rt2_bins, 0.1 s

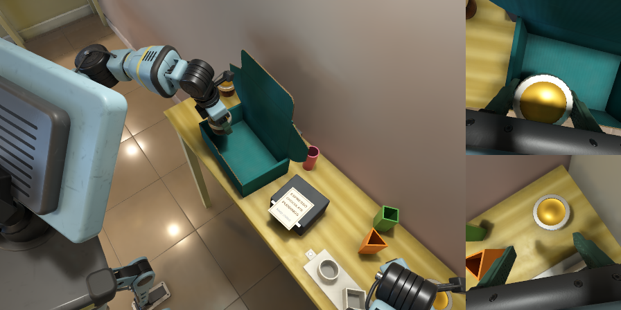R 699 -445 100, 46 -13 -88, -25 -97 1, 92. L 594 186 121, 24 0 -97, -2 -100 -1, 74. Base. Camera 357 -354 814, 24 50 -83, 85 -52 -7

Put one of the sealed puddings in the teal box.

0 136 120 124 128 125 128 42 128 127 128 128 128 128 97 128 128 128
